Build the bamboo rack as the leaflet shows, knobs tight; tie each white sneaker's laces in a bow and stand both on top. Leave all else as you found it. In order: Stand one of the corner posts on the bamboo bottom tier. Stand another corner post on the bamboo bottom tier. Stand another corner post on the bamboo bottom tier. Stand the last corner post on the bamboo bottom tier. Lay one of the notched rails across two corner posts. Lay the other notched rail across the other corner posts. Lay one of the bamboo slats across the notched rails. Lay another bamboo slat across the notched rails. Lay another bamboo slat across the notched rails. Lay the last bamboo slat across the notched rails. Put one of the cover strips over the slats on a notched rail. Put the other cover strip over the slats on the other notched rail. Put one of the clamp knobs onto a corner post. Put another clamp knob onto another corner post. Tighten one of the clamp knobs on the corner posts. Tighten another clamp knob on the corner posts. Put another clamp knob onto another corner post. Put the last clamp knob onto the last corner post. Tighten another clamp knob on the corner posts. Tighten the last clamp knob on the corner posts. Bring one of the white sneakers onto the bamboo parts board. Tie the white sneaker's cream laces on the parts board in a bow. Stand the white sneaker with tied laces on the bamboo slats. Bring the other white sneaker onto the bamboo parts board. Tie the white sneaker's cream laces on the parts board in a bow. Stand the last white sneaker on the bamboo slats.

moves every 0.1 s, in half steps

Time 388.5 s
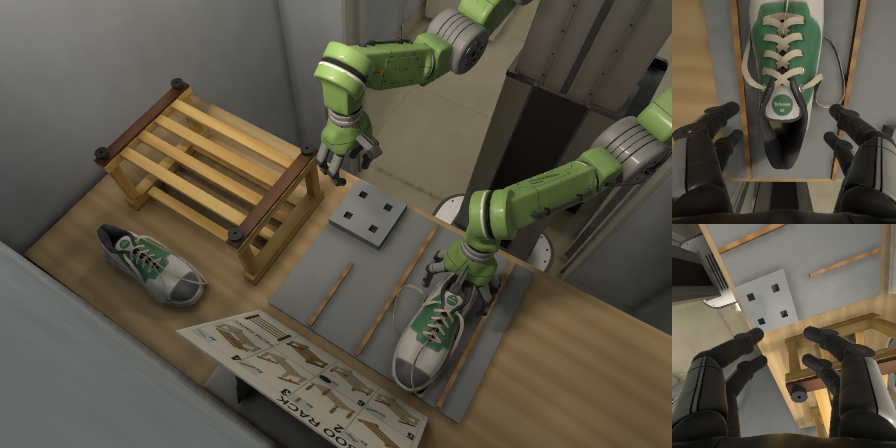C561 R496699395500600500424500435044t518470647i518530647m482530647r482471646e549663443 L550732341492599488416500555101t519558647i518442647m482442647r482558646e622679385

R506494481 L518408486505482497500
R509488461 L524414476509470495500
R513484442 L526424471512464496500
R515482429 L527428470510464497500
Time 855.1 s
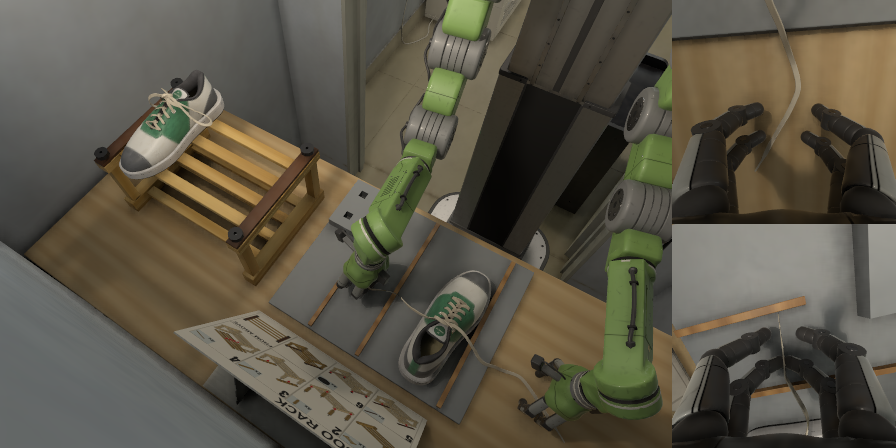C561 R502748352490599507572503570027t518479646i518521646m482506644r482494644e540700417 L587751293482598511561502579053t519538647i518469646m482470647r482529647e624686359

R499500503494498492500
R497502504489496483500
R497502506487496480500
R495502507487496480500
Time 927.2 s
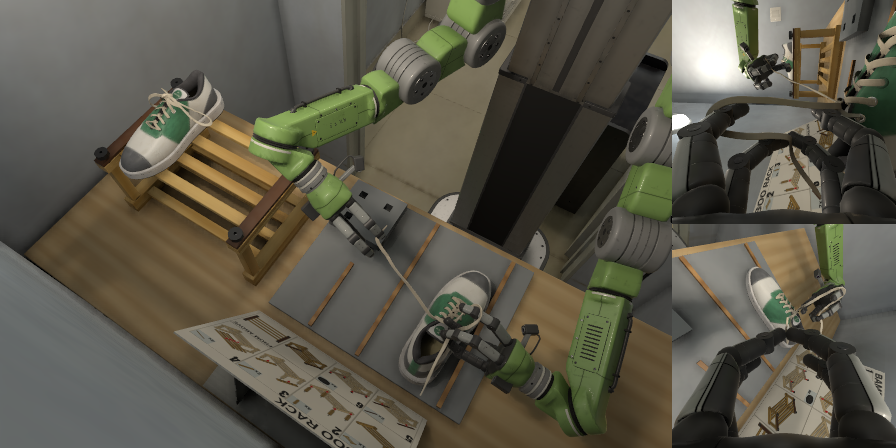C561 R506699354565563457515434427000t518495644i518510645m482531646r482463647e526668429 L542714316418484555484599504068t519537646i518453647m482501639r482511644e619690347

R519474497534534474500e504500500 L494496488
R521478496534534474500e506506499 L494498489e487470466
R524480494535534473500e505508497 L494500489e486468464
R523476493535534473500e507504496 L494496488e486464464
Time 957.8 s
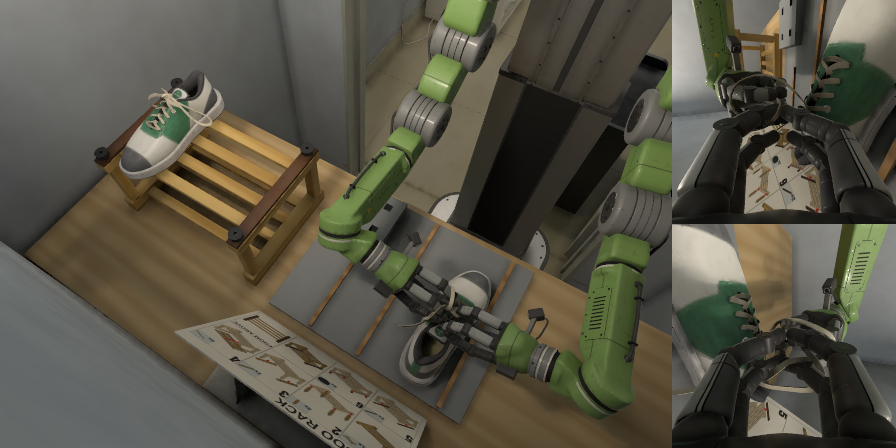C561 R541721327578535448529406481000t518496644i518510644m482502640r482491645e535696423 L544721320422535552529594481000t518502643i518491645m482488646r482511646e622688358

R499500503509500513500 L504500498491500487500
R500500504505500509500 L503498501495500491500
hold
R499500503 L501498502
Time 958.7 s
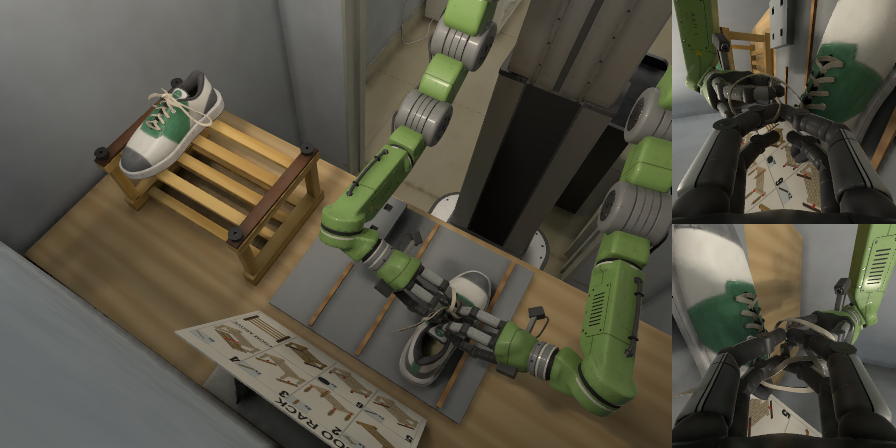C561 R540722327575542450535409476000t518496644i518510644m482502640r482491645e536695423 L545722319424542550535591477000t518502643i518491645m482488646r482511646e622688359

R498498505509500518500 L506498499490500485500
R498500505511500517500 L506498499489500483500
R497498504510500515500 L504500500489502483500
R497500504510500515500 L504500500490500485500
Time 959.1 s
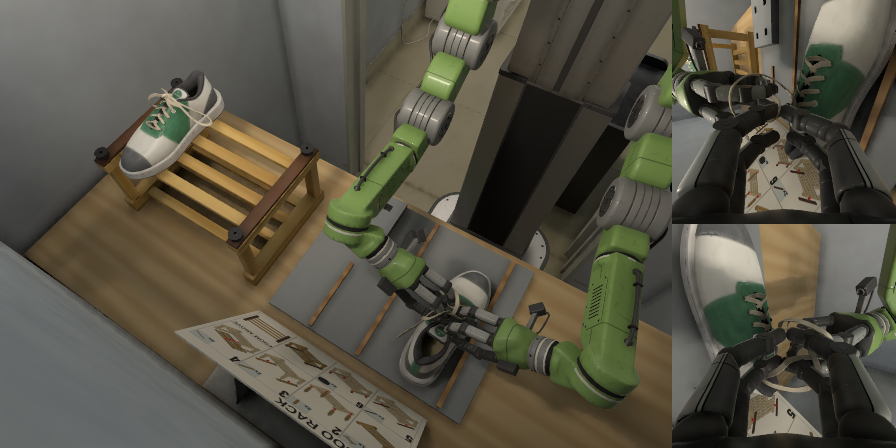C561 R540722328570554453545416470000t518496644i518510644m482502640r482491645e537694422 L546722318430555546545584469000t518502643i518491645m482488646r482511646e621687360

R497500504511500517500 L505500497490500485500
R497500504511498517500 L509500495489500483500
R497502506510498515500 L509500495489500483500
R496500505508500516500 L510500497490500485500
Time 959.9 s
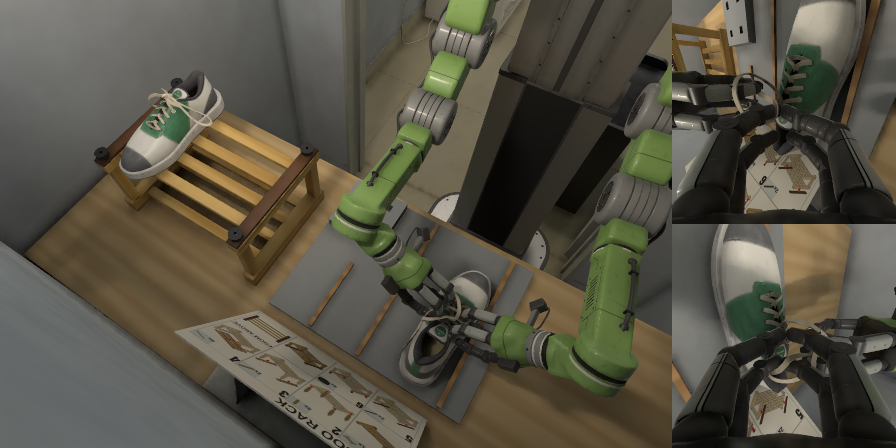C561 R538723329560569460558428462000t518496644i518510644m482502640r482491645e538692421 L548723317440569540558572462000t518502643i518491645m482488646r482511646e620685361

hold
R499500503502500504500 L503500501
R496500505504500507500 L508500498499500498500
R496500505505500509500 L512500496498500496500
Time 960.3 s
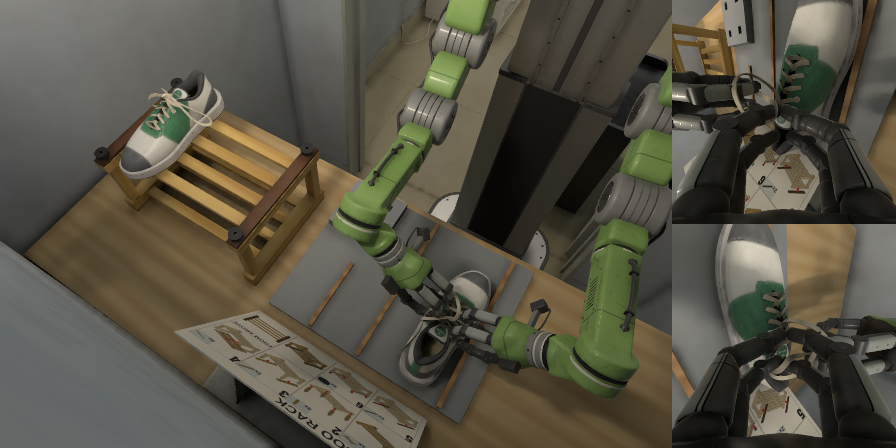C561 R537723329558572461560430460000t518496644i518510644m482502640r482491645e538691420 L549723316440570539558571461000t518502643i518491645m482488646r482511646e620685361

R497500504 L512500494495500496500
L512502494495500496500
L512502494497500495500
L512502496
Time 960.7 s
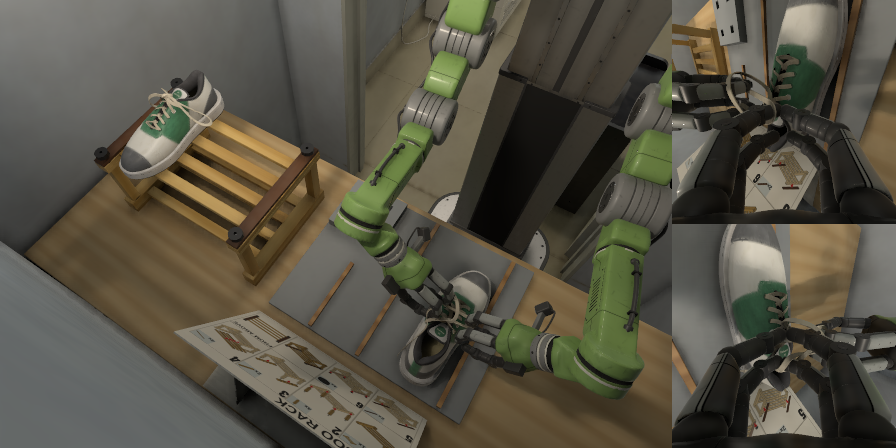C561 R537724329557573462561432460000t518496644i518510644m482502640r482491645e538691420 L552724314443573538561569460000t518502643i518491645m482488646r482511646e620685361

L512502496498500496500
L512502496
hold
L503498501499502498500
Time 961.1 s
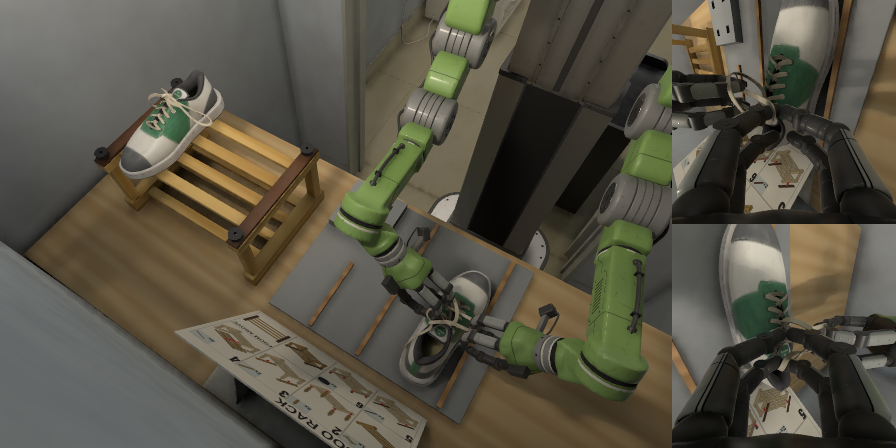C561 R537724329557573462561432460000t518496644i518510644m482502640r482491645e538691420 L553725313444574537562567459000t518502643i518491645m482488646r482511646e621684360

hold
hold
hold
hold
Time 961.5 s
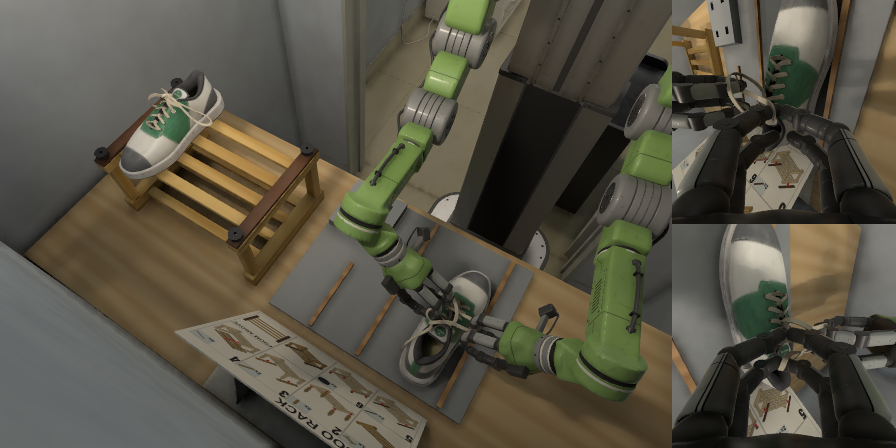C561 R537724329557573462561432460000t518496644i518510644m482502640r482491645e538691420 L553725313444574537562567459000t518502643i518491645m482488646r482511646e620684360

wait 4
R497500504501500502500 L504500500
R496502505502500504500 L508500498497500499500
R498502505 L510500497
L509500495499500498500
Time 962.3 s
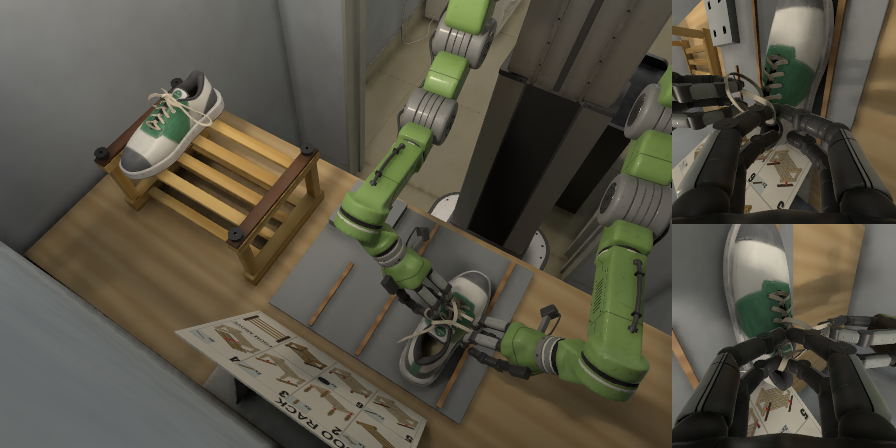C561 R536724329556574462562433459000t518496644i518510644m482502640r482491645e538691420 L554725313445575536562566458000t518502643i518491645m482488646r482511646e621684360

L511500494499500498500
L511500494
L512500496499500498500
L510500497498500496500
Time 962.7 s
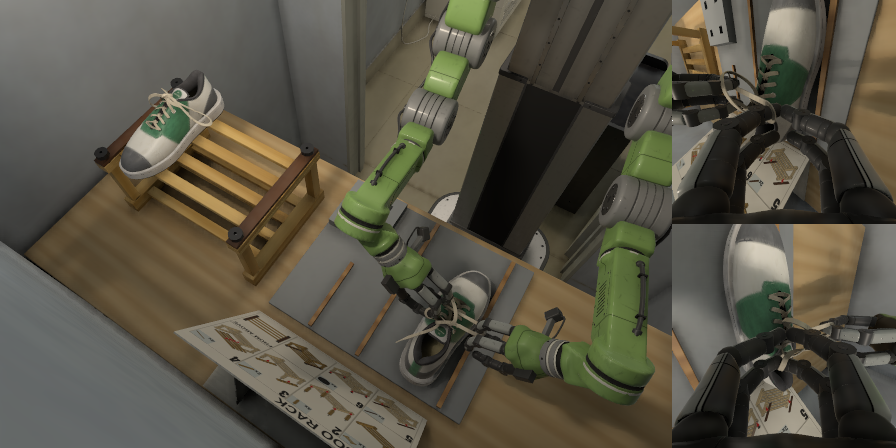C561 R537724330556574462562433459000t518496644i518510644m482502640r482491645e538691420 L556726311445576536563565458000t518502643i518491645m482488646r482511646e621684360

hold
L503498501
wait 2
R496500505 L499498503
R492500506501500502500 L496498505
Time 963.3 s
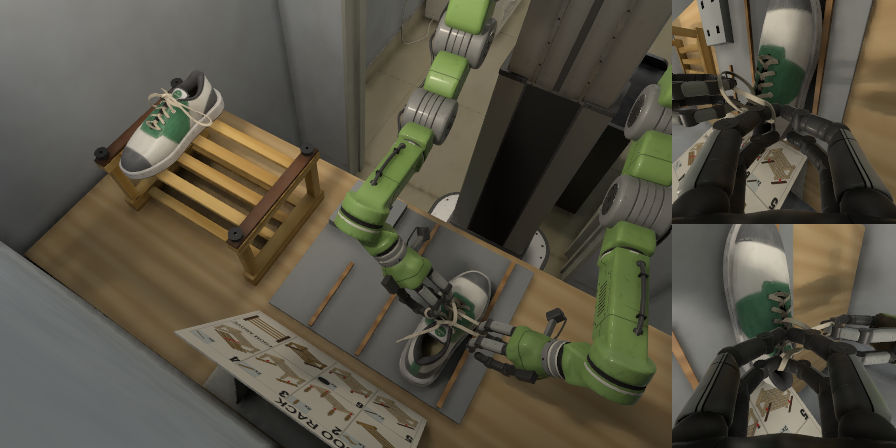C561 R536724330556574462562433459000t518496644i518510644m482502640r482491645e538691420 L557726311446577535564564457000t518502643i518490645m482488646r482511646e621684360

R491500509 L494498505
R493500508 L497498506
R493500508 L498498505
R493500508501500502500
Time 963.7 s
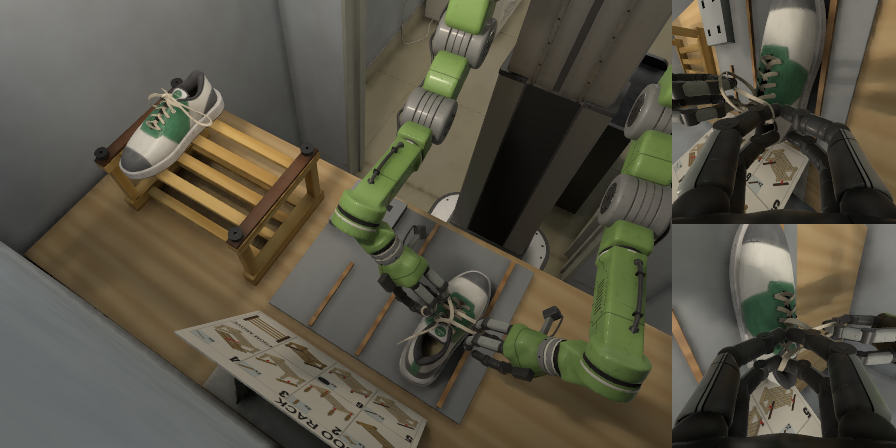C561 R535725331555575463562433459000t518496644i518510644m482502640r482491645e538691421 L556726312446577535564564458000t518502643i518490645m482488646r482511646e621684360

R493500508
R493500508 Li500512494
R494500505
hold
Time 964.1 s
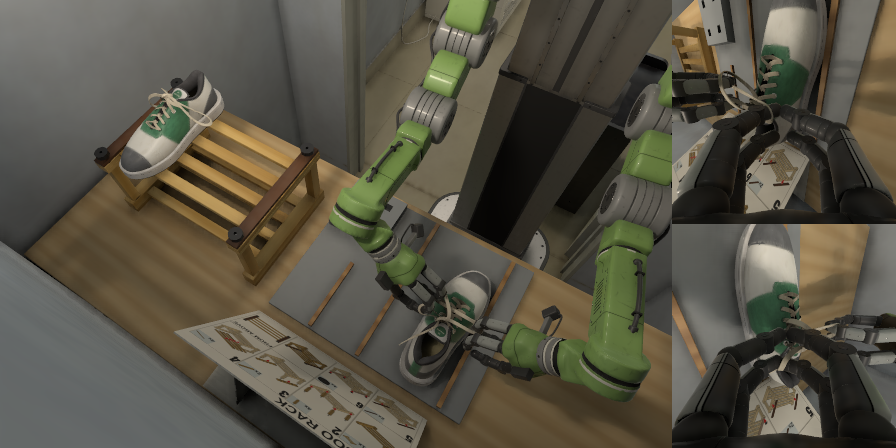C561 R534725332555575463562434458000t518496644i518510644m482502640r482491645e538691421 L555726312446577535564564458000t518502643i518490645m482488646r482511646e621684360

R497498504
hold
hold
R496498505 L499498503
R492500506501500502500 L496498505
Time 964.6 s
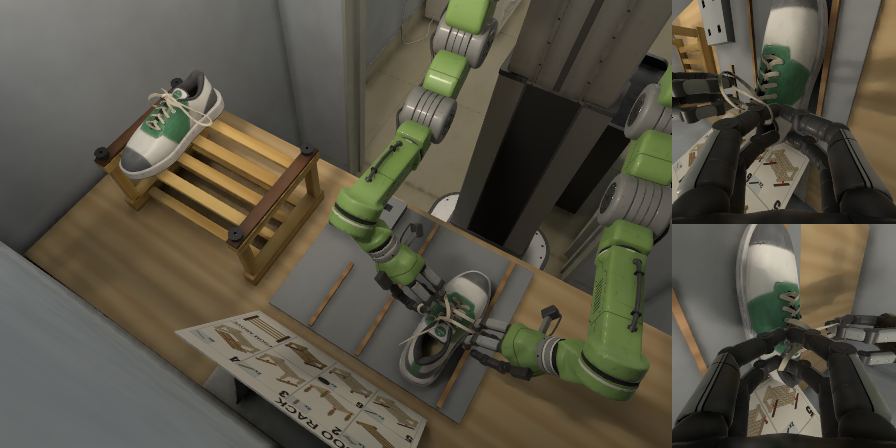C561 R533725332555575463563434458000t518496644i518510644m482502640r482491645e537691421 L555726312446577535564564458000t518502642i518490645m482488646r482511646e621684360

R490500507 L494498505
R490500507 L495498507
R491500509501500502500
R491500509 L499498503
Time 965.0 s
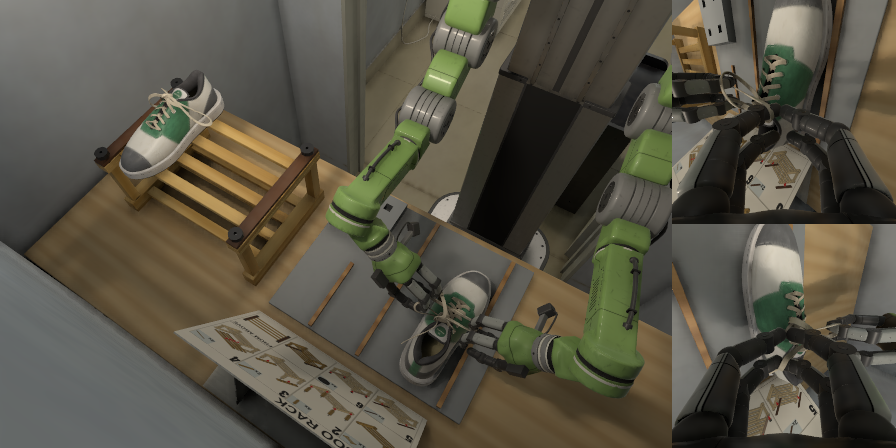C561 R532726333554576463563435458000t518496644i518510644m482502640r482491645e537691422 L554726313447577535564564457000t518502642i518490645m482488646r482511646e620684361

R490500507
R492500506501498502500
R494500505
hold
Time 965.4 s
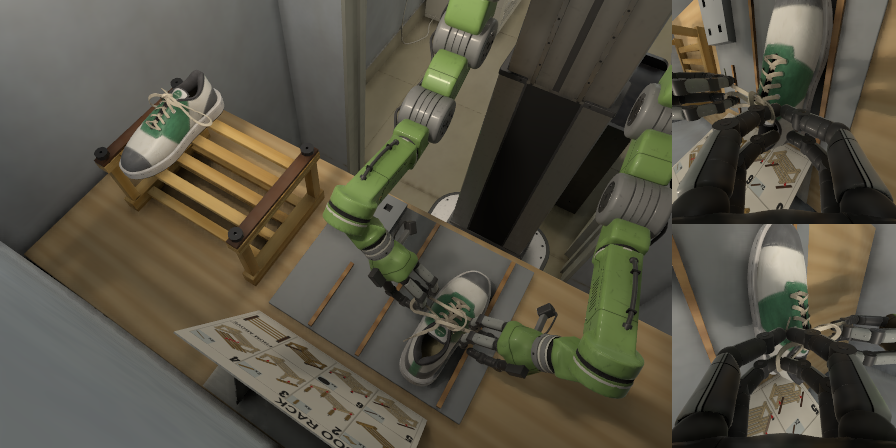C561 R530726334554577464564436458000t518496644i518510644m482502640r482491645e537691422 L554726313447577535564564457000t518502643i518490645m482488646r482511646e620684361

hold
hold
R503496501508512494500
R504496500514522488500 L503498501
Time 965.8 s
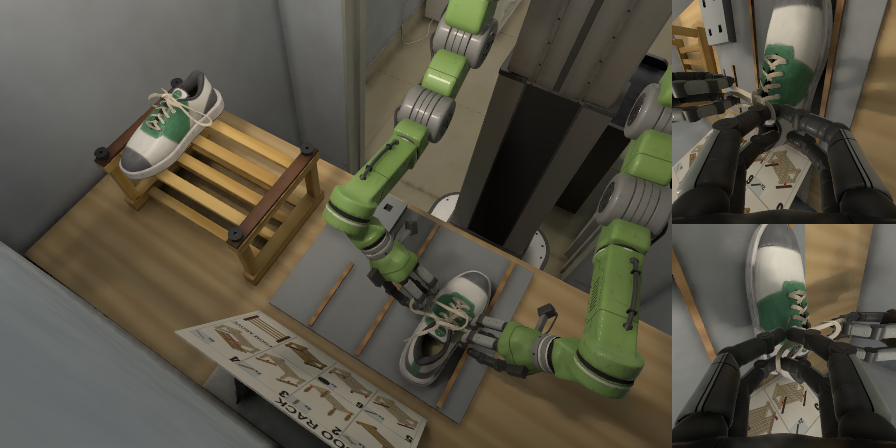C561 R530726334554576464559435452000t518496644i518510644m482502640r482491645e537691421 L554726313447577535564564457000t518502643i518491645m482488646r482511646e620684361

R504496500518526486500
R504496500519526485500 L503498501
R504496498519528485500
R505496497517528485500 L503498501
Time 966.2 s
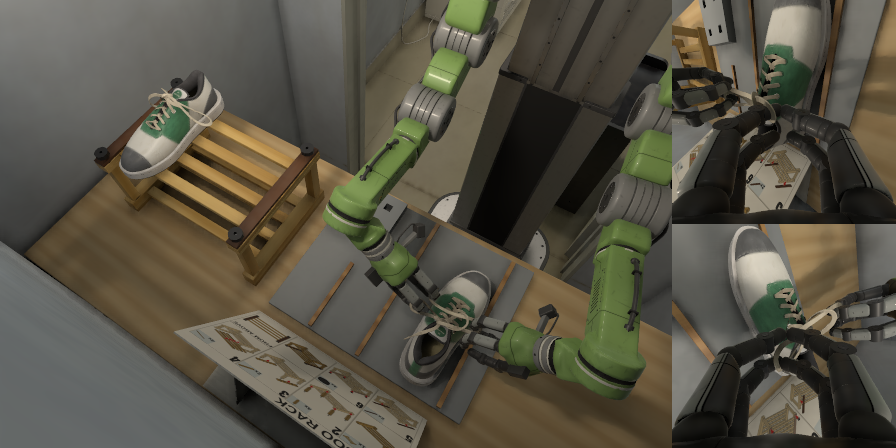C561 R531725333555575464541438433000t518496644i518510644m482502640r482491645e537689421 L554726313446577535564564457000t518502643i518491644m482488646r482511646e620684360

R504496500517526485500
R504496500519526485500
R504496498519526485500 L504498503
R503496496517526485500
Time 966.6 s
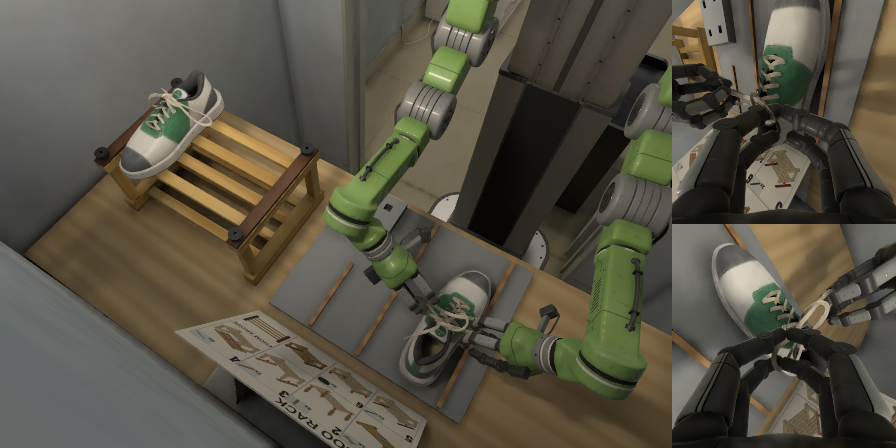C561 R532724332556574463520444419000t518496644i518510644m482502640r482491645e537688421 L554726313446577535564564457000t518502643i518491644m482488646r482511646e620684360

R502496499517526485500 L503498501
R502496499519526484500
R502496499519526484500
R504498498519526484500 L503500501
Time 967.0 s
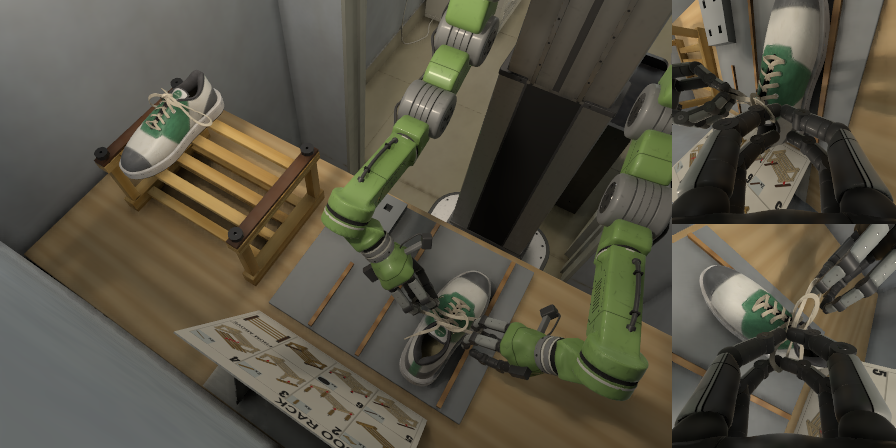C561 R532724332558572462497455411000t518496644i518510644m482502640r482491645e536686421 L555726312446577535564564457000t518502643i518491644m482488646r482511646e620684360

R502498499519524484500
R501498497519524484500 L503498501
R501498497519526484500
R502498499519526484500 L503498501
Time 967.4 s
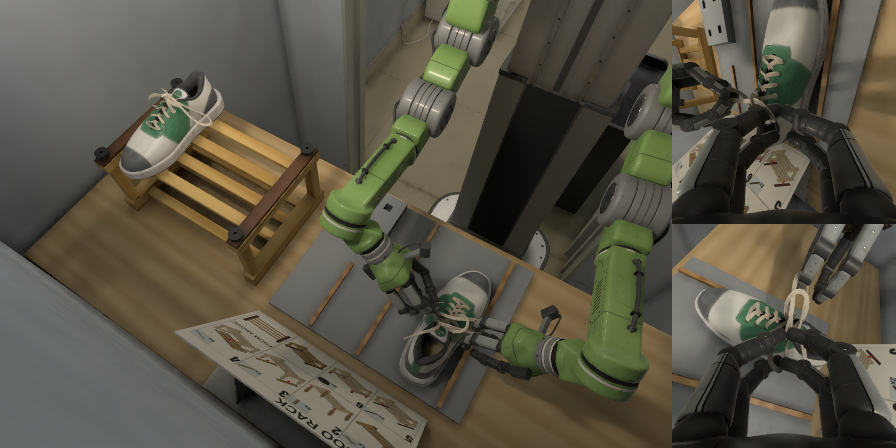C561 R532724331560570461476469408000t518496644i518510644m482502640r482491645e536685421 L555726312446577535564564457000t518502643i518491644m482488646r482511646e621684360

R500498500519524484500
R499498498519524484500 L503498501
R499500498519524484500
R501500497519524484500 L503498501
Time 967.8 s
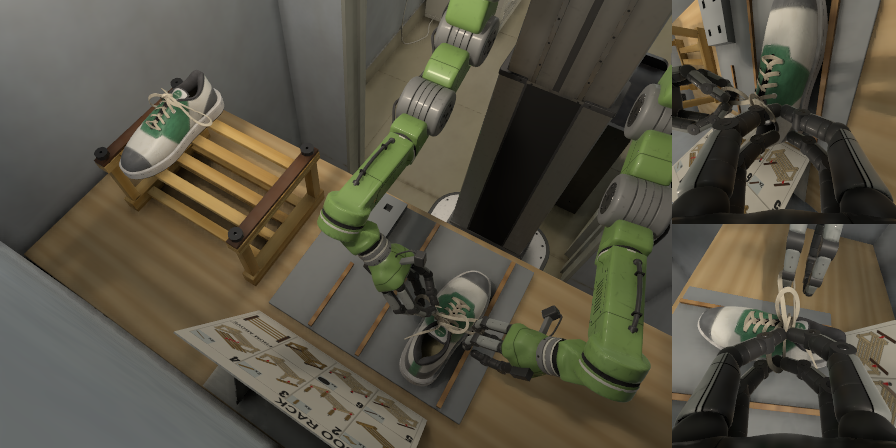C561 R532724330561568460457486411000t518496644i518510644m482502640r482491645e535684421 L555726312446577535564564457000t518502643i518491644m482488646r482511646e621684360

R501498497520524483500
R500498500519522485500
R501498502512514492500
R501498502503506496500
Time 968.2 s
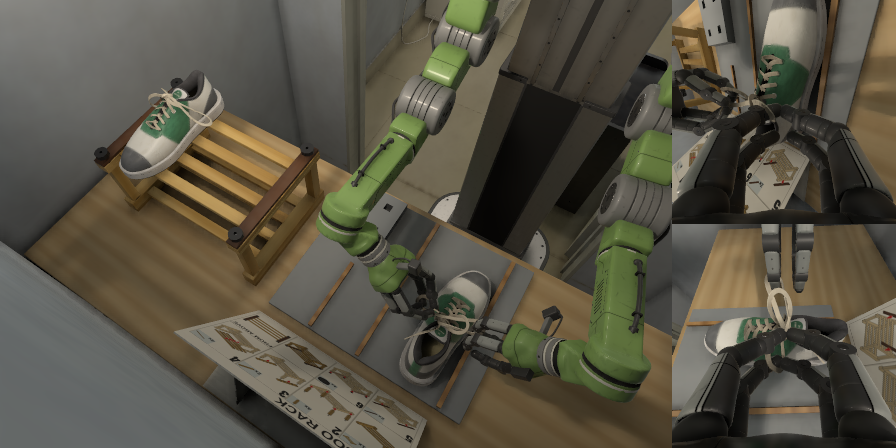C561 R532724329562567459445500416000t518496644i518510644m482502640r482491645e535683420 L555726312446577535564564457000t518502643i518491644m482488646r482511646e621684360

hold
hold
Rm500509505r500491501
Rm500512506r500489501
Rr500489501
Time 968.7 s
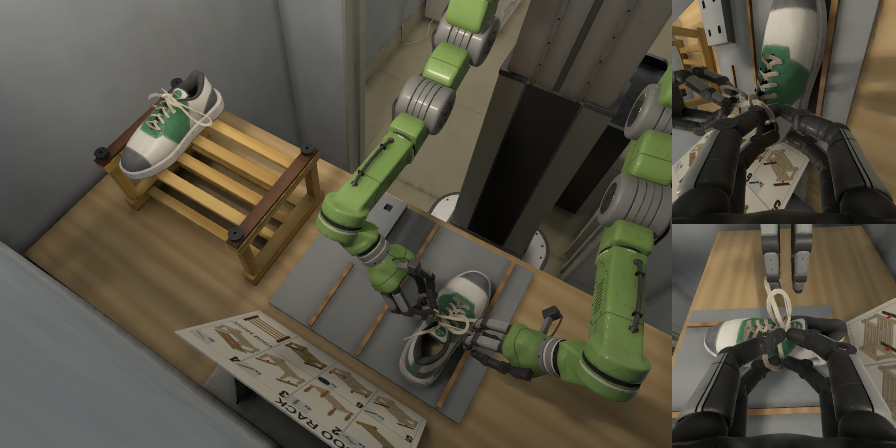C561 R532724329562567459445500417000t518496644i518510644m482508644r482486646e535683421 L555726312446577535564564457000t518502643i518491644m482488646r482511646e621684360

hold
Rm500503501
hold
hold
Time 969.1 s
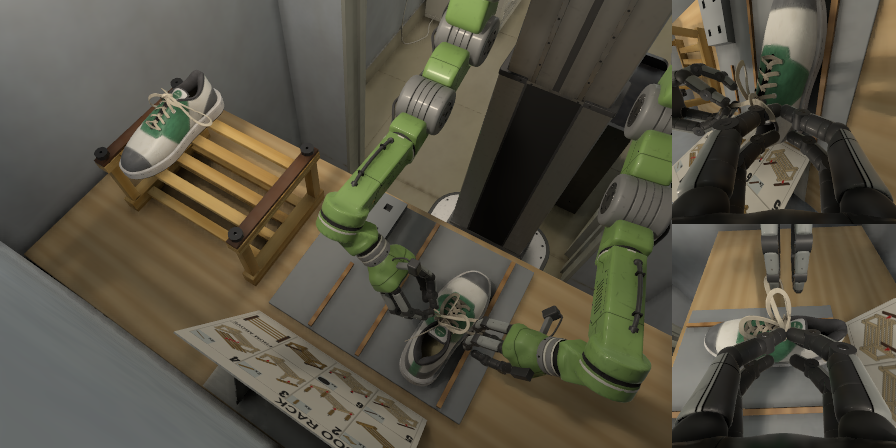C561 R532724329562567459445500417000t518496644i518510644m482514646r482479647e535683421 L555726312446577535564564457000t518502643i518491644m482488646r482511646e621684360

hold
hold
hold
hold
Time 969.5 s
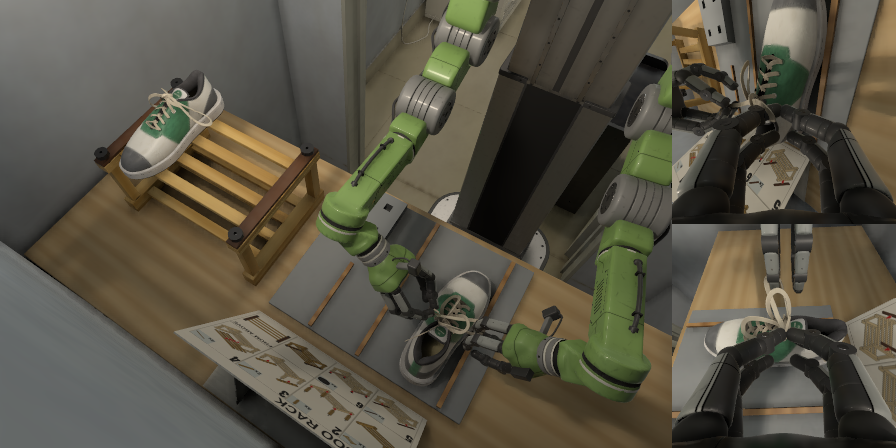C561 R532724329562567459445500417000t518496644i518510644m482514647r482479647e535683421 L555726312446577535564564457000t518502643i518491644m482488646r482511646e621684360

hold
hold
R501498502499498503500
R504494503493490508500
R509488504486480516500
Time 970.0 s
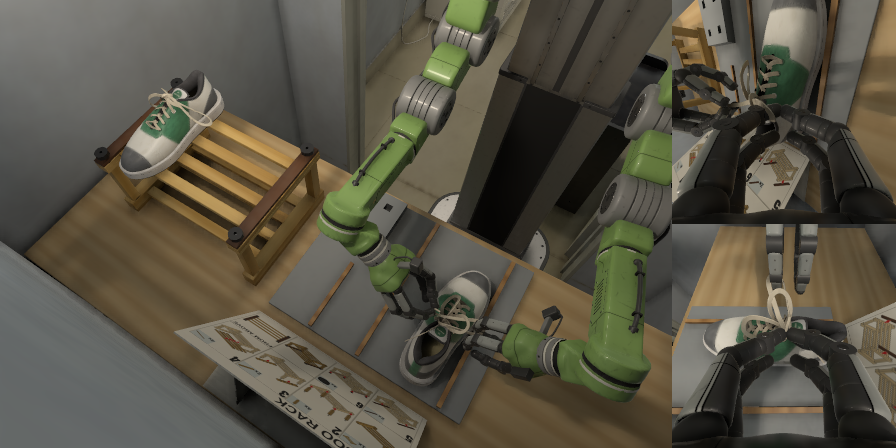C561 R532723329561567459447497415000t518496644i518510644m482514647r482479647e535683420 L555726312446577535564564457000t518502643i518491644m482488646r482511646e621684360

R512486505483474520500
R512486505481474521500
R511486503481474521500
R511486503483474520500
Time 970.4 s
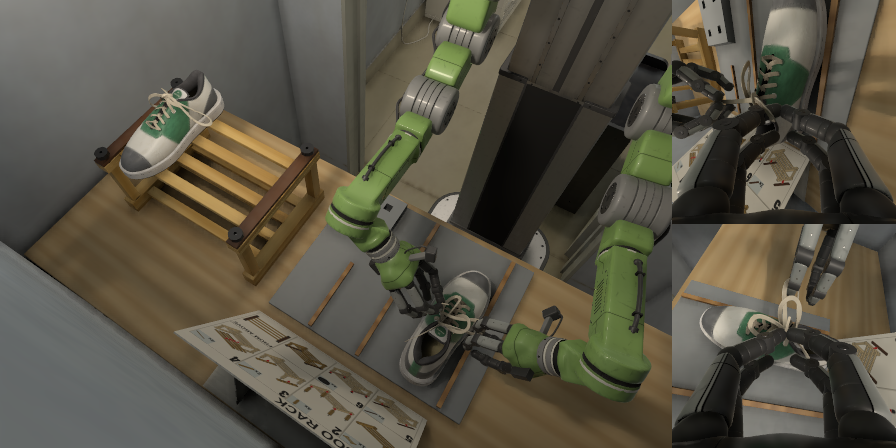C561 R535720330558572462468477408000t518496644i518510644m482514647r482479647e537683421 L555726312446577535564564457000t518502643i518491644m482488646r482511646e621684360

R511486503485474519500
R511488503485472519500
R511490503489468517500
R511490503490468516500
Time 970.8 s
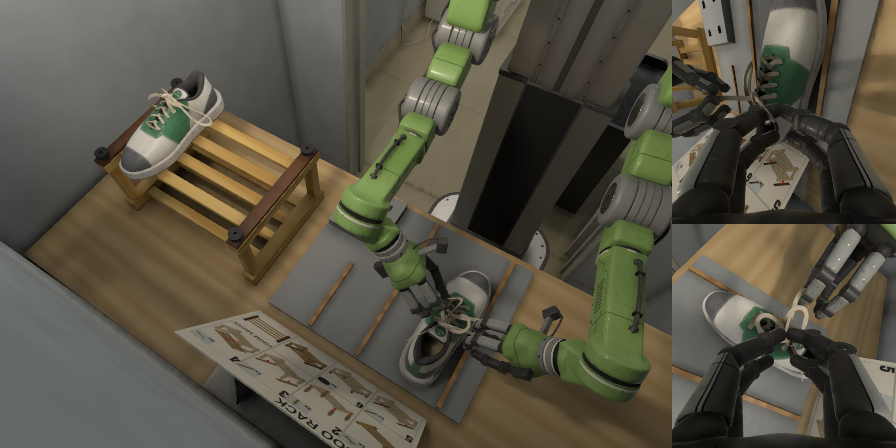C561 R537718330556576467492465407000t518496644i518510644m482514647r482479647e538682419 L555726312446577535564564457000t518502643i518491644m482488646r482511646e621684360

R510490502492468515500
R513490503493468517500
R513490503493466517500 L503498501
R513490503492466515500 L504498500
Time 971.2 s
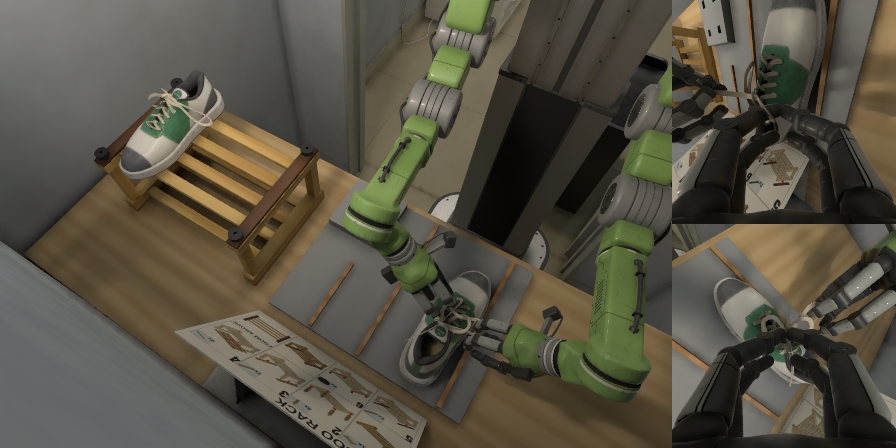C561 R539717331553581476519461410000t518496644i518510644m482514647r482479647e538680415 L556726312447577535564564457000t518502643i518491644m482488646r482511646e621684360

R513492503493466513500
R513494503497466511500 L503498501
R513498503498464510500 L503498501
R511498503499464507500 L503498501
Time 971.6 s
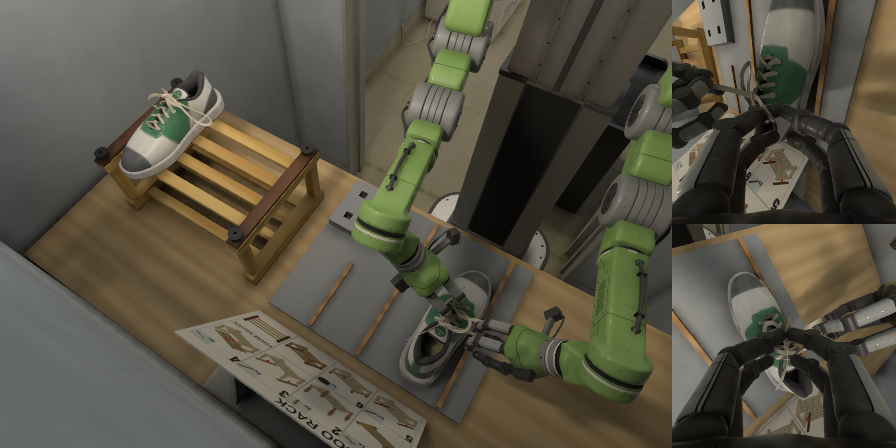C561 R541716331551585487544461419000t518496644i518510644m482514647r482479647e538677411 L556725311446577535564564457000t518502643i518491644m482488646r482511646e621684360

R511500503501464506500 L503498501
R511502503503464505500 L503498501
R513502503503464505500 L504498500
R511500503502466504500
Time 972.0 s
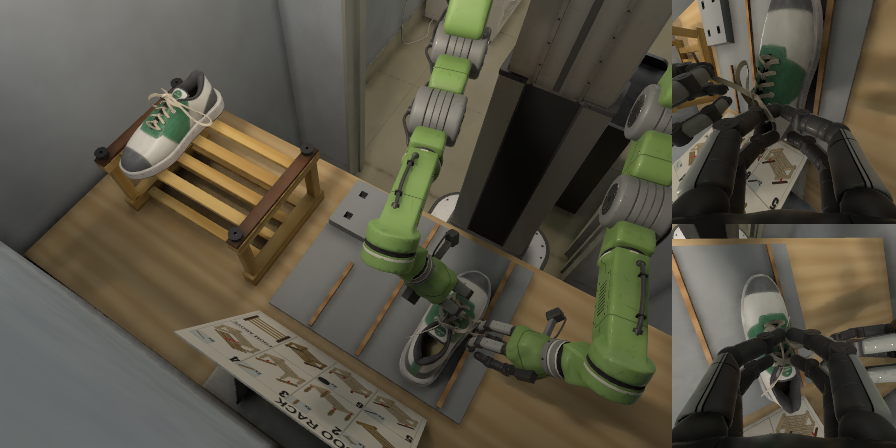C561 R543717332550587500563464431000t518496644i518510644m482514647r482479647e538672404 L557725311446577535564564457000t518502643i518491644m482488646r482511646e621684360

R508498503501478502500
R502498504
hold
hold
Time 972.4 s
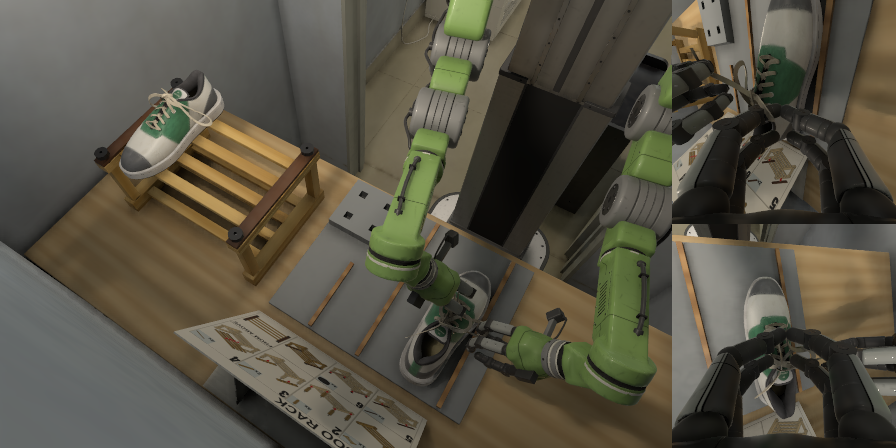C561 R544717332549587506570465438000t518496644i518510644m482514647r482479647e538671401 L557725311446577535564564457000t518502643i518491644m482488646r482511646e621684360

hold
L501500502
R501500502
hold
hold
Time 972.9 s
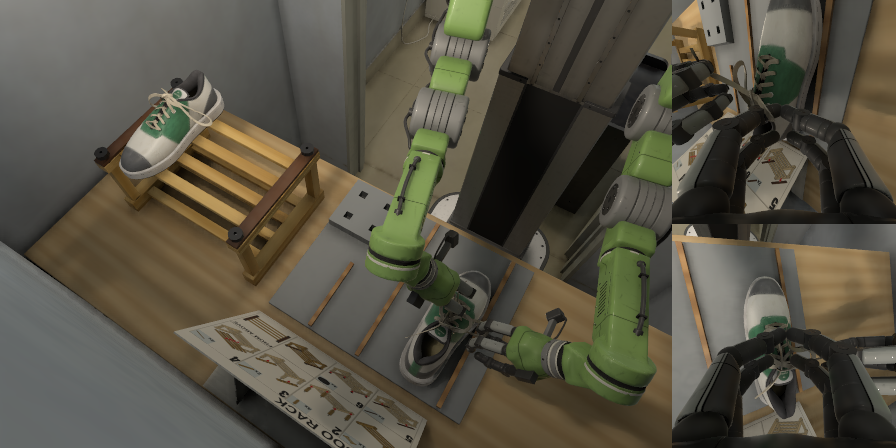C561 R544717332549587505570465438000t518496644i518510644m482514647r482479647e538671401 L557726311446577535564564457000t518502643i518491644m482488646r482511646e621684360

hold
Rm500502500r500504500
hold
Rr500504500
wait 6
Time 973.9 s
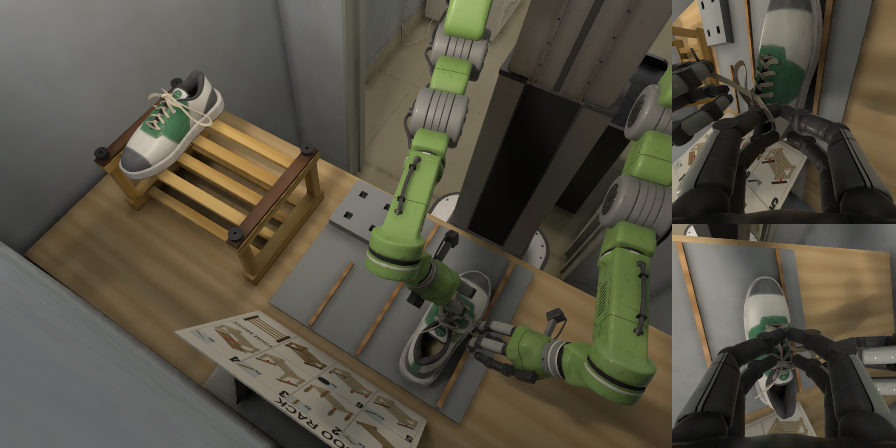C561 R544717332549587505570465438000t518496644i518510644m482516647r482484646e538671401 L557726311446577535564564457000t518502643i518491644m482488646r482511646e621684360

L504498503503488505500
L505498502503476510500
L505498502504472512500
L505498502505472513500
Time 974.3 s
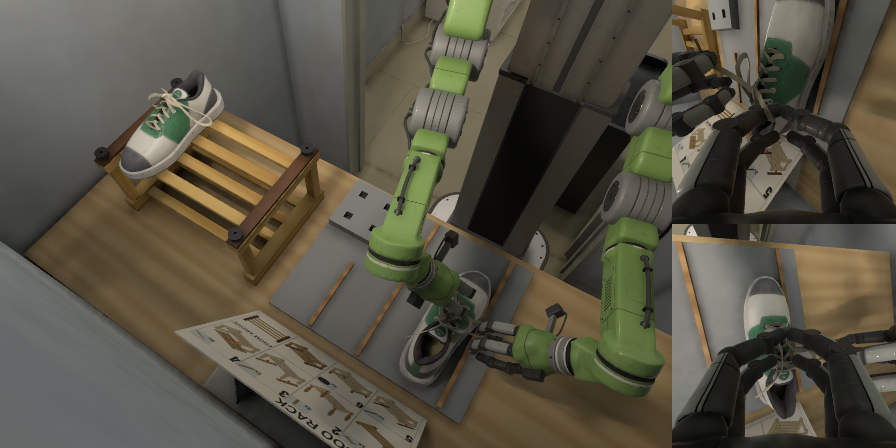C561 R544717332549587505570465438000t518496644i518510644m482516647r482484646e538671401 L557725311438573529565568468000t518502643i518491644m482488646r482511646e624687364

L505500502506472512500
L505500502506474511500
L503500501502484508500
R499500503
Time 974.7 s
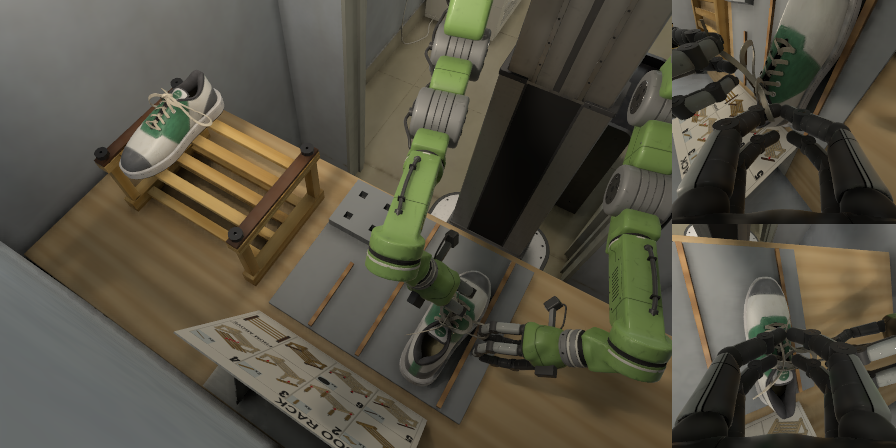C561 R544717332549587505570465438000t518496644i518510644m482516647r482484646e538671401 L558725310429567520564574481000t518502643i518491644m482488646r482511646e628690370

L499498503500498500500
hold
hold
hold
Rm500507500r500493500
